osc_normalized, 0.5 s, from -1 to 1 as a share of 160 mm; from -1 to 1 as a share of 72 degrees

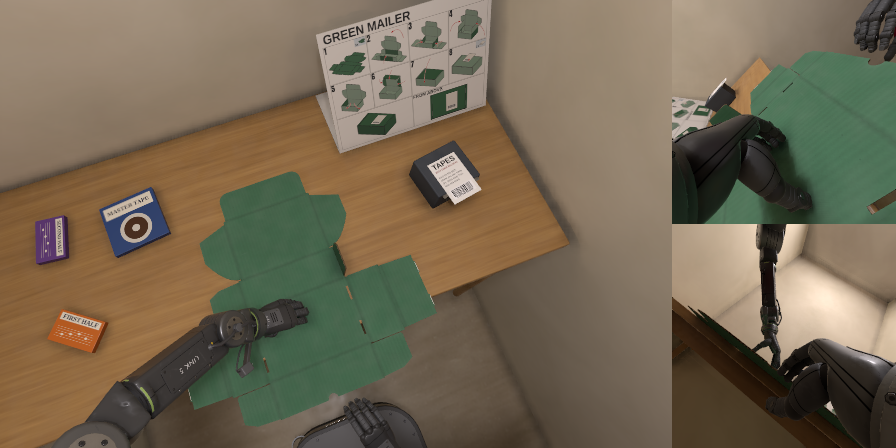R 275 -30 780, 84 26 -47, 45 14 88, 30, tips 13 18 105, 18 60 105, 3 60 106, -10 61 102, -24 63 92. L 494 43 814, 0 -1 -100, -4 100 -1, 70, tips 13 3 104, 18 -81 105, 3 -80 104, -11 -81 102, -23 -81 90. Base. Camera 354 -27 1788, 32 -11 -94, -35 -94 0

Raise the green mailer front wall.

[0.251, 0.005, -0.037, 0.000, 0.000, 0.000, 0.25, 0.000, 0.000, 0.000, 0.000, 0.000, 0.000, 0.000, 0.000, 0.000, 0.000, 0.000, 0.000, 0.000, 0.000, 0.000, -0.001, 0.001, -0.002, 0.000, 0.000, 0.000, -0.75, -0.005, -0.008, 0.006, 0.000, 0.000, 0.000, -0.001, -0.007, 0.006, 0.000, 0.000, 0.000, 0.000, 0.000, 0.000, 0.000, 0.000, 0.000]
